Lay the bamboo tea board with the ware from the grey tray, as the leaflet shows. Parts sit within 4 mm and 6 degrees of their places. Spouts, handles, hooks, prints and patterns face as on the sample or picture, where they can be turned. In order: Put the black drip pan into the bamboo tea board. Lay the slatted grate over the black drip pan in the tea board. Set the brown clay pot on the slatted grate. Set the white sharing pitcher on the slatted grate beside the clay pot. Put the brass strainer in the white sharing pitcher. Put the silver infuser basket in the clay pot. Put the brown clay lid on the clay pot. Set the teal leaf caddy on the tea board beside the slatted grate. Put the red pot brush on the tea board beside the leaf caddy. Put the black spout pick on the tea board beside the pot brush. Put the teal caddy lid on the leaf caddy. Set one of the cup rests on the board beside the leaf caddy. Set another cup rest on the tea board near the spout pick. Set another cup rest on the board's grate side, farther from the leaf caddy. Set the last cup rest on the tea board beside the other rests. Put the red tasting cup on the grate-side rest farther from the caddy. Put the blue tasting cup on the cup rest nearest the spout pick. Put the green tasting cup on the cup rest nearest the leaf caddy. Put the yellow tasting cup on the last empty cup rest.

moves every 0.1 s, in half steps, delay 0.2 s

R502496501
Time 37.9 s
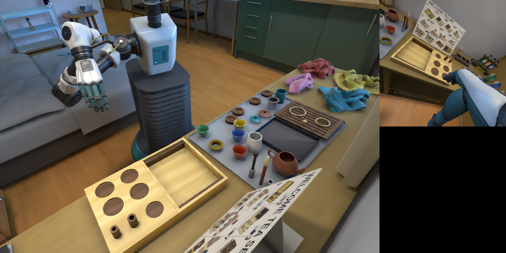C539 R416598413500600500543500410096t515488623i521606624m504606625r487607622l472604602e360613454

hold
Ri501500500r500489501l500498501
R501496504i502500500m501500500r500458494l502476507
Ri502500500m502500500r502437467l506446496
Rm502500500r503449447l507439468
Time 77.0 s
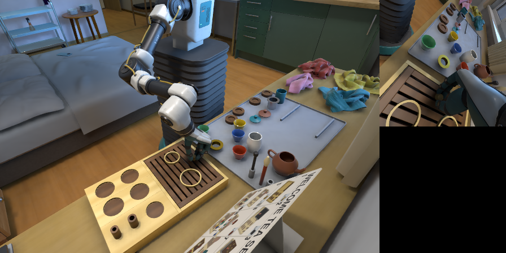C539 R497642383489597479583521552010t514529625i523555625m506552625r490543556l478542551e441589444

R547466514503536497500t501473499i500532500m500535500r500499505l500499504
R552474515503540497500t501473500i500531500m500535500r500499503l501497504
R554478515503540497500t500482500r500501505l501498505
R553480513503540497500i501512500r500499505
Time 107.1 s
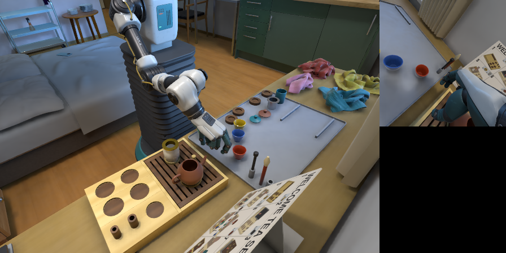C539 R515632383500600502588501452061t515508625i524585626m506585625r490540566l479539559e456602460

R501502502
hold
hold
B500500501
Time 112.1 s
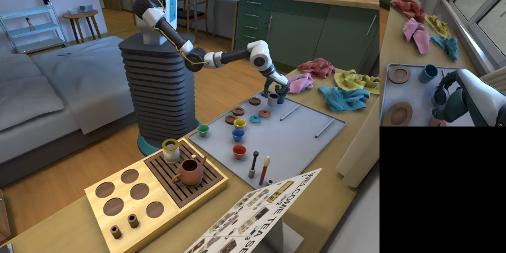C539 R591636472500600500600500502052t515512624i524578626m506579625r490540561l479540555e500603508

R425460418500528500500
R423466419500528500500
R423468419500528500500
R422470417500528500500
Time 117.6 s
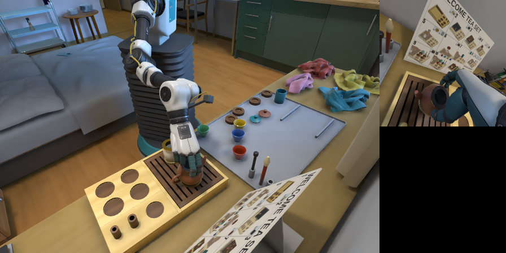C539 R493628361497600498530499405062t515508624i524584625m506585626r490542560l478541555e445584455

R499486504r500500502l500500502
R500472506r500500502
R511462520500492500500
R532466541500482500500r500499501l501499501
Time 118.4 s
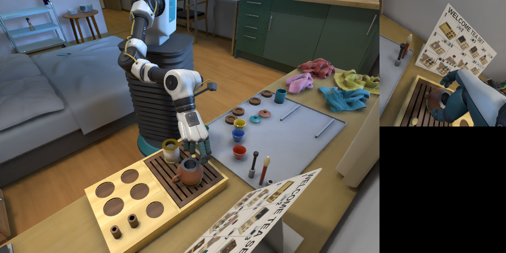C539 R501622370497600497542498409061t515509624i523585625m506585626r490541565l479540559e439582455

R576506592502462499500
R576506592501462498500
R578506591501462498500
R578508591502462499500
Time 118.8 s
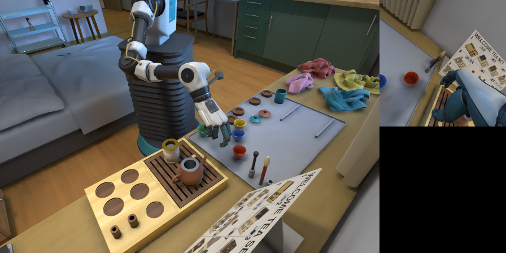C539 R517623388498600497564499424061t515509624i523585625m506585626r490540566l478539560e438586457

R577510589502462499500
R577512589502464499500
R575512588502464499500
R575514590502462499500
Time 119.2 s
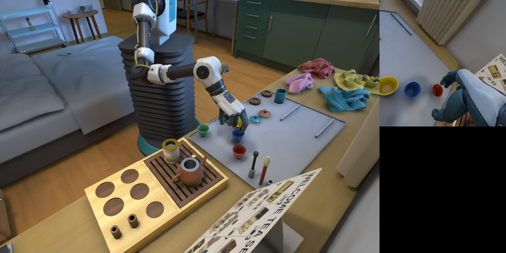C539 R533626406499600498582499443061t515509624i523585625m506585626r490540566l478539560e446595462

R575516590500462500500
R577516589499464498500
R575516588502464499500
R575518588502464499500
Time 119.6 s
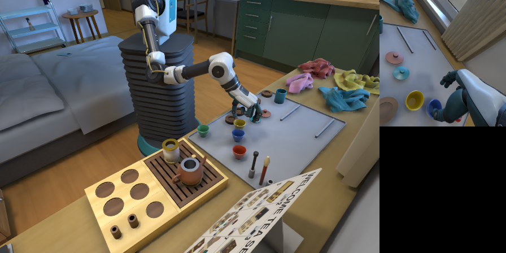C539 R549630423500600498594500466061t515509624i523585625m506585626r490540566l478539560e459604471

R575520588500464500500
R575520588500464500500
R574522586502464499500
R572526584502464499500
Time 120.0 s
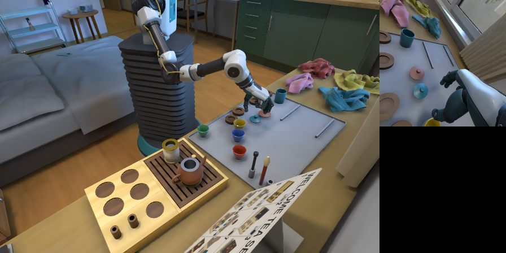C539 R564634441500600499600500491061t515509624i523585625m506585626r490540566l478539560e474608482

R561528573500470500500
R543524553500478500500
R525518531500488500500
R510508514
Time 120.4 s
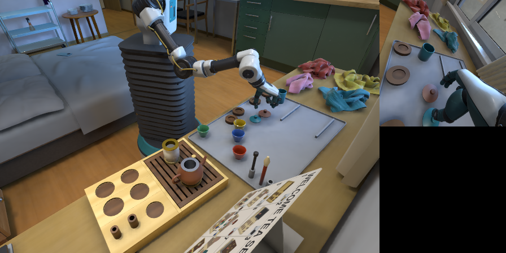C539 R578640456500600500599500514061t515509624i523585625m506585626r490540566l478539560e488606493

hold
R498496501499500498500
hold
hold
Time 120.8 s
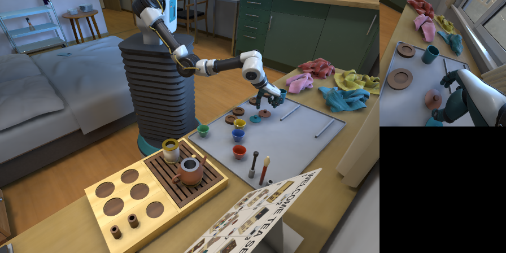C539 R581642459500600500598500518061t515509624i523585625m506585626r490540566l478539560e491605495

R501504502t500506500i500494500m500494500
R501514502t500512500i500488500m500488500
R501520502t500512500i500488500m500488500
R498522501t500511500i500488500m500487500
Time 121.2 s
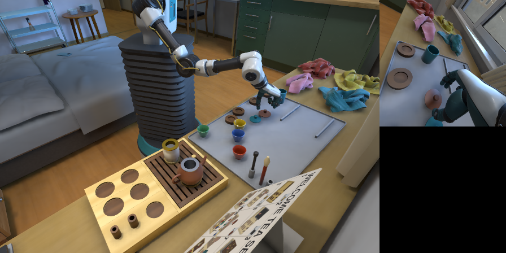C539 R581643459500600500598500518055t515512624i523581625m506582626r490540566l478539560e491605495

R499518502t500509500i500495500m500494500
R499514502t500502500i500495500m500494500
R499506502500500500500t500503500i500497500
Rt500503499i500498500m500497499
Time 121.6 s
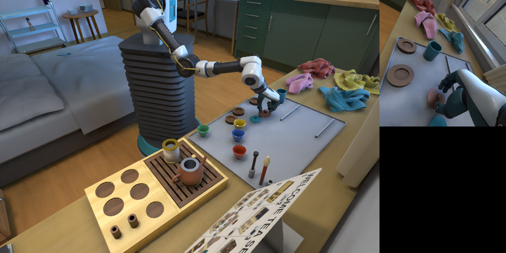C539 R581648459500600500598500518029t515525624i523569625m506568626r490540566l478539560e491606495

Rt501512497i500494498m500494497r500500498l501501498
Rt501503499i500498499m500498499r500501500l501500500
Rt501508498i500496499m500497499r500500498l500501498
Rt500499502i500499502m500498502r500500501l500500501
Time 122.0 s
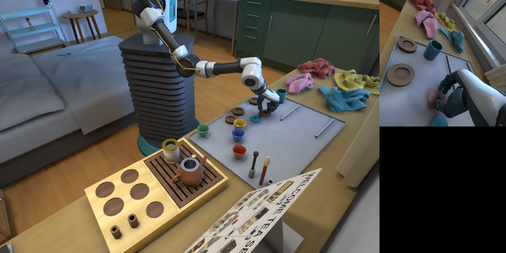C539 R581649459500600500598500518021t515529624i523565625m506564625r490540565l478539559e491606496

Ri500499501
Rt499499502i500497501m500497501
Rt499504500i500495500m500495500
Rt500505500i500495500m500494500
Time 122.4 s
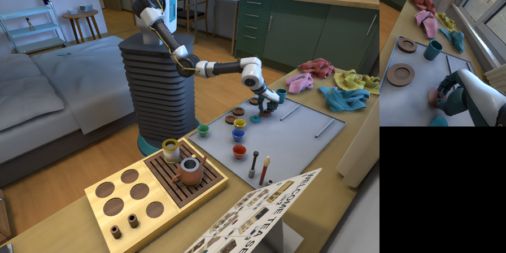C539 R581649459500600500598500518015t515532624i523562625m506561626r490540566l479539559e491606496

Rt500503500i500494500m500495500
Rt500503499i500498499m500499499
Rt501508497i499497498m500498498r500500499l500500499
Rt501513496i499496498m500496497r500500497l501500497
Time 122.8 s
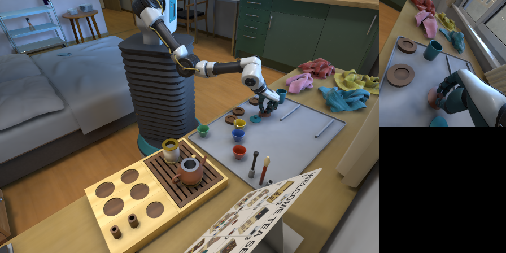C539 R581649459500600500598500518010t515533625i524558626m506557626r490540566l479539560e491606496

Rt501513496
R498486501i499495498m499495498r500500497
R496468499500502500500i499494498r500500497l501500498
R483448484500508500500l500500498
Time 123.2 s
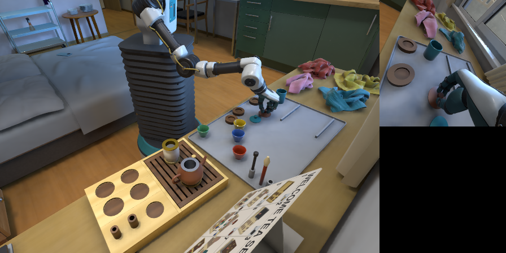C539 R581649459500600500598500518008t515535624i524558625m507557625r490540563l479539557e491606496

R463436460500518500500r500500497l500500498
R442438439500526500500r500500497l500500498
R431444425500532500500
R425452420500534500500r500501498l500501498
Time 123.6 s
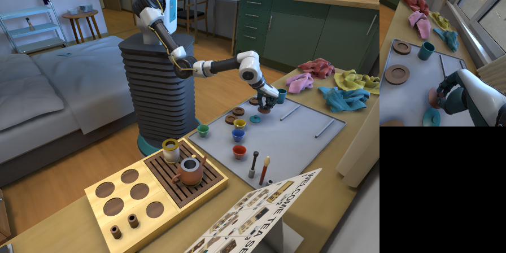C539 R576639453500600500600500510007t515535624i524558625m506557625r490540560l479539555e488606493

R424456417500536500500
R425462418500536500500
R423466419500536500500r499501499l500501499
R420468418500536500500
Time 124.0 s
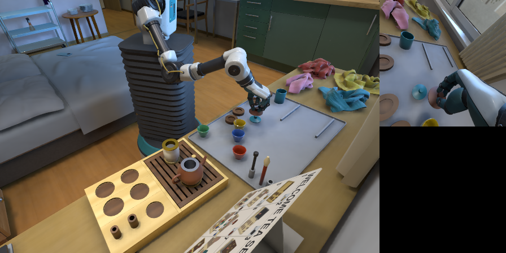C539 R561630436500600500599500485007t515535624i524558625m506557625r490541558l479540552e475607481

R422470417500536500500
R422472417500536500500r500501499l500501499
R422474415499538502500
R422474415498536501500
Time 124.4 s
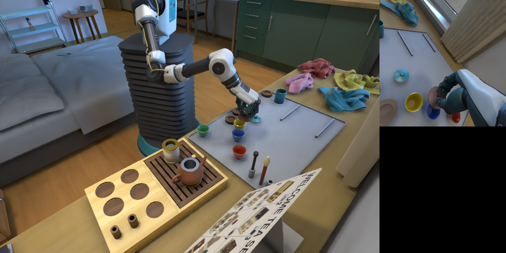C539 R545625419501600500592500461007t515535624i524558625m506557625r490542557l478541552e460602470

R422476415500536500500
R420478416500536500500
R420480416500538500500
R420480416498538501500
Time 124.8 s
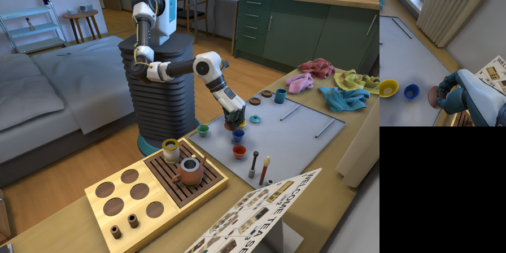C539 R529621401500600500579500439007t515535624i524558625m506557625r490542556l478542551e446593461

R420482416498538501500
R420484416498536501500
R420488416500536500500
R419492414500538500500
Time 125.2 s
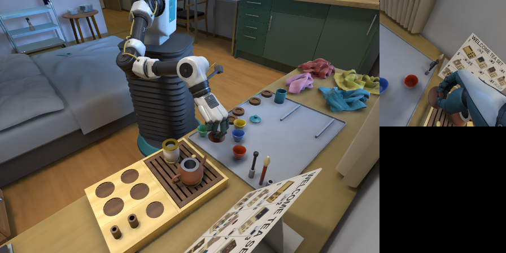C539 R513618384500600500560500420007t515535624i524558625m506557625r490542556l478542551e437583455

R422496415498538501500
R434506430498530501500
R452514453498522501500i498493498r500501500
R473514476498512501500
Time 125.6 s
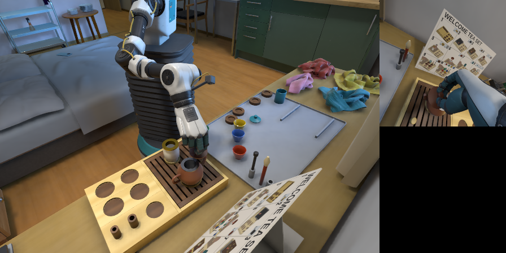C539 R498617366501600500538500407007t515535624i524558625m506557625r490542556l478542551e438579453

R488506493499506502500
R496498501
hold
hold
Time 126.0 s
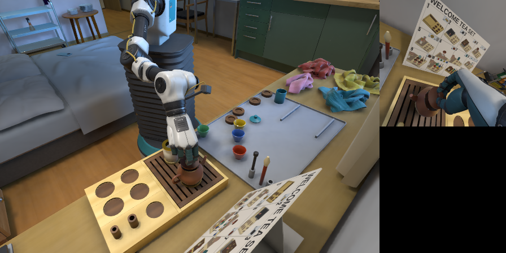C539 R493620360500600500530500405007t515535624i524558626m506557625r490543556l478542551e442579453

hold
hold
R500494506
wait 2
R497496505
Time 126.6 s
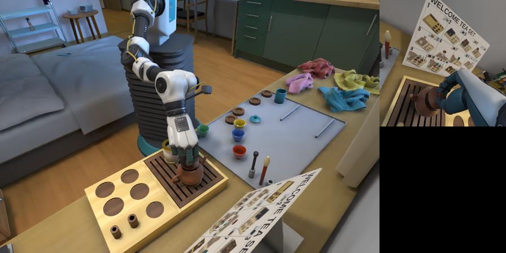C539 R493620361500600500530500405007t515535624i524558626m506557625r490543556l478542551e443580453

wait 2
R495502505499500496500
R494508508
R494512508499500496500
R497510505
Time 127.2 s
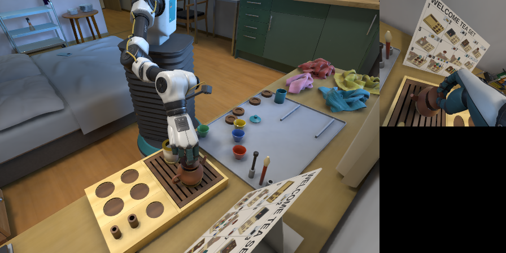C539 R493621361500600499530499405007t515535624i524558626m506557625r490543556l478542551e442580453

R499508504
R499504504
Ri498492497m501497499
hold
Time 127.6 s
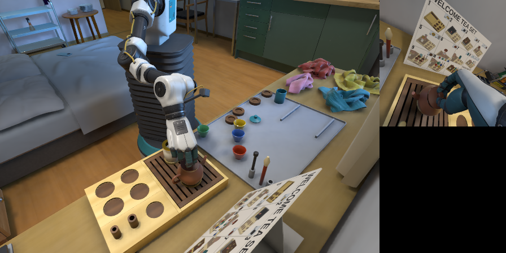C539 R493624361502600499530499405007t515535624i524558626m506557625r490543556l478542551e440581454

hold
Rt501508498i499494498m500498499
Rt500503499i500498499m500499499
Rt500499500i500501500m500501500
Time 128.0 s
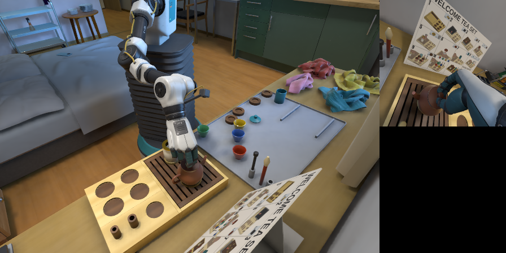C539 R492624361502600499530498405007t515535624i523558625m507557625r490543556l478542551e440581454

Rt500497500i500503500m500503500
Rt500495500i500505500m500505500
Rt500483499i501517499m500519500r500498503l501498504
Rt500479500i500522500m499529500r500499503l500499503
Rm500521500r500498507l501498506
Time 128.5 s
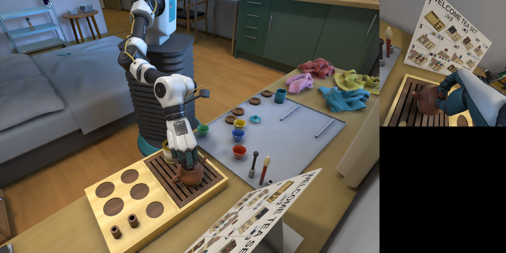C539 R492624361502600499530499405016t515530624i524562625m507561625r490543556l478542551e440581454

Rm500509500r500500504l500499503
Rm500499500r500500504l500500503
Rr500500502l500500502
Rr500500502
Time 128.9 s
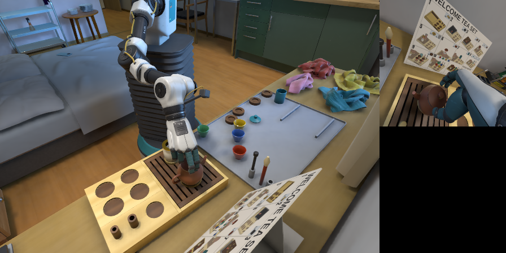C539 R492624361502600499530499405057t514511624i524583625m506584625r490541563l478539557e440581454

hold
Rr500499501l501500501
R499492504r500499501
R500480506
R505466511500498500500r500500501
R523462531500490500500
R546470556500482500500
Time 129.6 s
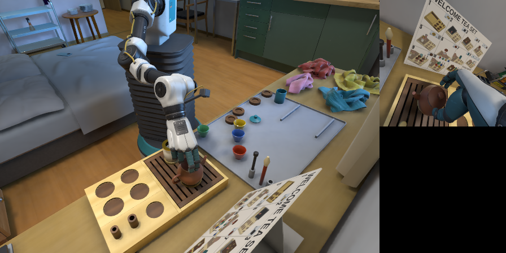C539 R493623362502600499530499405057t514510624i524583625m506583625r490540565l479539559e439580454

R564480576500476500500
R573488588500472500500
R576494592502470499500
R578498593502470499500
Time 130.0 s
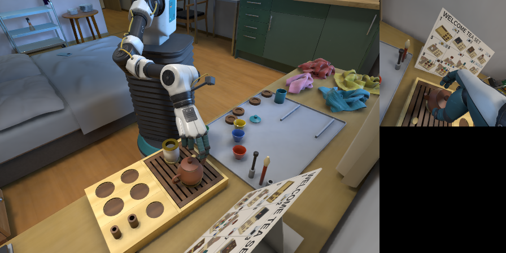C539 R501618371502600499540498408057t514510624i524583625m506583625r490541566l479539559e435578453

R580498591502472499500
R580498591500472500500
R578500591500470500500
R578502591500470500500
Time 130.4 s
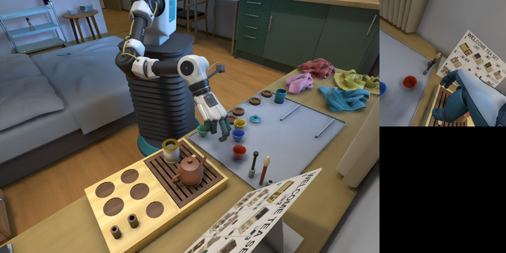C539 R517618389502600500558499418057t514510624i524583625m506583625r490541566l479539559e437584456

R577504589500470500500
R579504589500472500500
R580504591500470500500
R580504591500470500500
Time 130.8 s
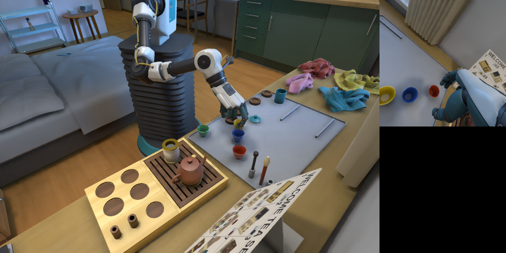C539 R533619406501600500573499432057t514510624i524583625m506583625r490541566l479539559e448595463

R578506591500472500500
R577506589500472500500
R577508589500472500500
R577508589500470500500
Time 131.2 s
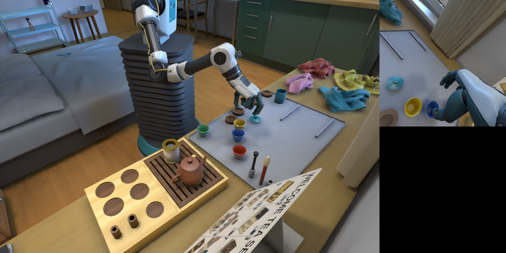C539 R550620424501600500586499448057t514510624i524583625m506583625r490541566l479539559e465604474

R577508589500470500500
R577508589500472500500
R577510589500472500500
R578512591500472500500
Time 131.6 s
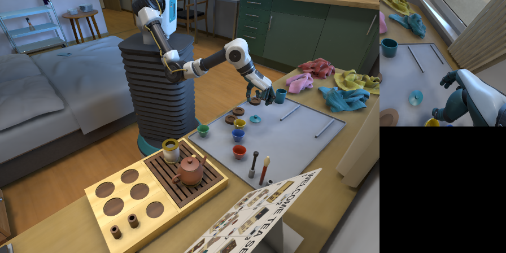C539 R566623442501600500594500467057t514510624i524583625m506583625r490541566l479539559e480607487

R577512589500472500500
R577512589500472500500
R577512587499472498500
R577514589499470498500
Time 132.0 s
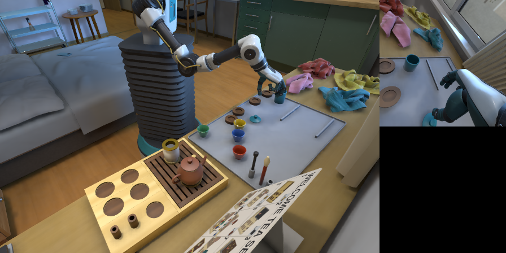C539 R582626460500600501599500486057t514510624i524583625m506583625r490541566l479539559e494605500

R575518588499472498500
R571518583500474500500
R554520564500480500500
R536518544499486498500
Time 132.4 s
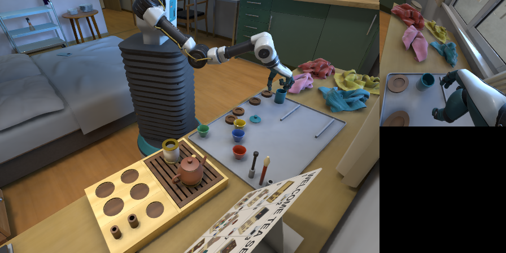C539 R598629478500600501600500507057t514510624i524583625m506583625r490541566l479539559e506598510

R516512523
R504502509499498498500
hold
hold
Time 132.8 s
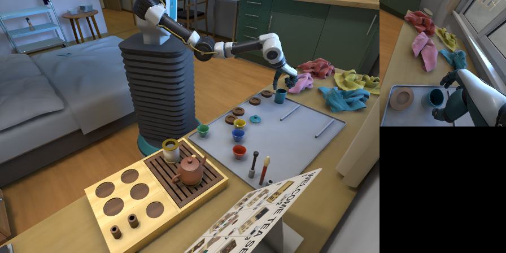C539 R606634487500600501598500518057t514510624i524583625m506583625r490541566l479539559e511592514

hold
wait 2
R498496499
hold
hold
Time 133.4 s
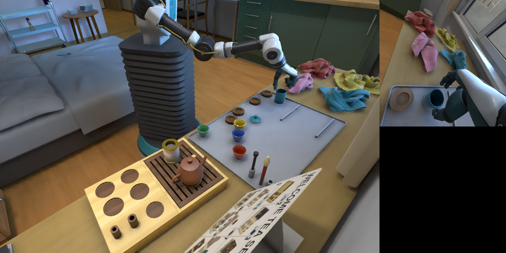C539 R606634487500600500598500518057t514510624i524583625m506583625r490541566l479539559e511592514

hold
R501506504
R501516504
R501528504
R499534502
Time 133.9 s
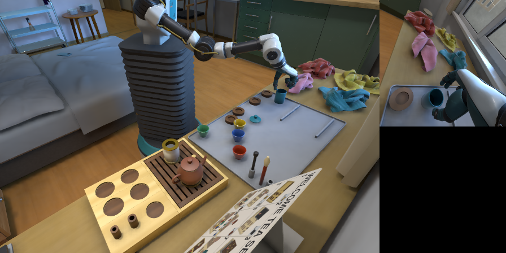C539 R607634487500600500598500518057t514510624i524583625m506583625r490541566l479539559e511592513

R499532502
R499522502
R499508502
hold
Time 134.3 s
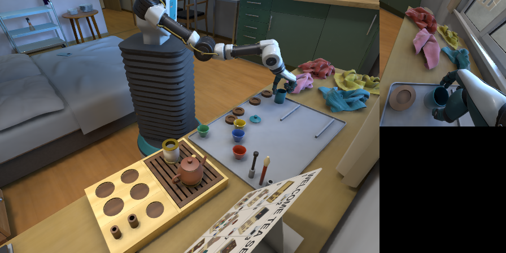C539 R607641487500600500598500518057t514510624i524583625m506583625r490541566l479539559e511592513

hold
R499496502
hold
Rt501505500i500495500m500495500
hold
Rt500505500i500495500
